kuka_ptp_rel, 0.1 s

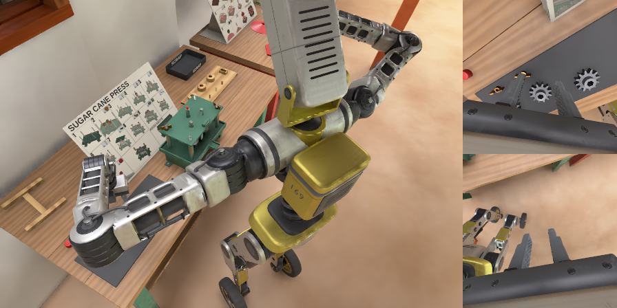R joints 132 77 -112 123 -73 100 20, 331 -320 308, 0 0 -100, 43 -90 0, 30. L joints 67 95 -90 109 -96 68 -1, 310 470 89, 1 0 -100, -28 -96 0, 50. Torso joints 451. Base. Camera -267 455 975, 49 -38 -79, -56 -83 5

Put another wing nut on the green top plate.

L: PTP_REL {A1 -0.70, A2 0.12, A3 -0.58, A4 -1.80, A5 0.58, A6 -1.40, A7 1.51}
